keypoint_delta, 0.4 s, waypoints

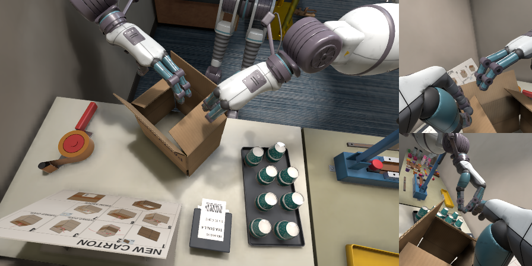R -88 472 384, 22 95 -21, 69 -30 -66, 119, tips 21 -38 137, 30 157 134, 6 156 136. L 46 462 307, -42 90 11, 67 23 70, 0, tips 21 -51 152, 30 -66 155, 6 -65 154. Base. Camera 784, 3 89 45, 100 -3 0

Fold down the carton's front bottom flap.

R532513434449475549459549540t500505504i500492508m500492506 L519467581503505461504501462t501497500i500502500m500500500 B500500500
